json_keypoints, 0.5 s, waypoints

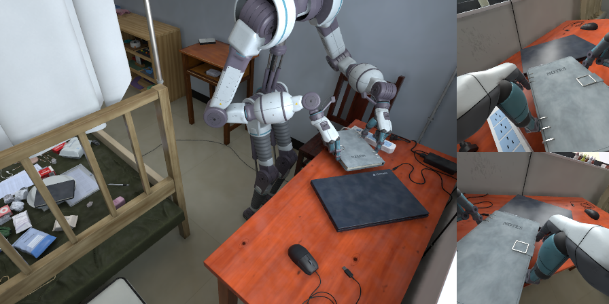R 354 -42 465, 19 28 -94, 82 -58 0, 61, tips 14 3 153, 19 115 155, 8 54 83. L 457 124 464, -16 -27 -95, -86 50 0, 61, tips 11 -3 153, 19 -114 155, 8 -54 83. Base. Camera 728 -1124 1323, -53 55 -64, 72 69 -1
{"right": {"points": [331.0, -74.9, 578.0, 320.8, -18.3, 465.1, 387.2, -65.4, 464.8], "thumb": [14.1, 2.8, 153.4], "index": [18.8, 114.8, 154.7], "middle": [8.5, 54.5, 83.5]}, "left": {"points": [476.7, 155.9, 578.1, 422.2, 144.2, 464.4, 492.4, 103.2, 464.0], "thumb": [11.2, -2.8, 153.1], "index": [18.8, -114.4, 154.8], "middle": [8.3, -54.5, 83.2]}, "base": [0.0, 0.0, 0.000]}

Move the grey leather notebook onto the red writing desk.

{"right": {"points": [331.6, -69.4, 570.4, 322.2, -13.2, 457.6, 387.2, -58.1, 457.5], "thumb": [21.7, 3.6, 154.3], "index": [21.4, 111.4, 155.4], "middle": [8.4, 54.5, 83.4]}, "left": {"points": [471.8, 151.3, 569.6, 416.9, 138.6, 456.3, 485.8, 97.7, 455.8], "thumb": [21.4, -2.4, 153.5], "index": [21.1, -112.5, 155.4], "middle": [8.3, -54.5, 83.1]}, "base": [-0.2, 0.1, 0.000]}
